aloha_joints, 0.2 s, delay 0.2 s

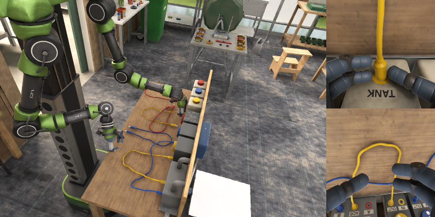R joints -43 -31 122 -39 -98 -49, 300 -141 940, 34 12 -93, -11 99 8, 30, tips 0 -24 130, 12 23 131, -12 23 131. L joints 4 10 73 -41 -64 -82, 587 315 866, 29 -3 -96, 12 99 0, 19, tips 0 18 126, 12 -19 130, -12 -18 131. Torso joints 784. Base. Camera 654 -804 1895, -14 73 -67, 96 26 8
[0.070, 0.170, 1.266, -0.717, -1.123, -1.433, 0.15, 0.000, 0.018, 0.126, 0.012, -0.019, 0.130, -0.012, -0.018, 0.131, -0.742, -0.535, 2.129, -0.684, -1.719, -0.855, 0.24, 0.000, -0.024, 0.130, 0.012, 0.023, 0.131, -0.012, 0.023, 0.131, 0.784, 0.000, 0.000, 0.000]

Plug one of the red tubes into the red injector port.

[0.051, -0.056, 1.648, -0.748, -1.216, -1.475, 0.23, 0.000, 0.023, 0.129, 0.012, -0.023, 0.130, -0.012, -0.024, 0.131, -0.745, -0.537, 2.131, -0.684, -1.720, -0.852, 0.24, 0.000, -0.024, 0.130, 0.012, 0.023, 0.131, -0.012, 0.023, 0.131, 0.784, 0.000, 0.000, 0.000]
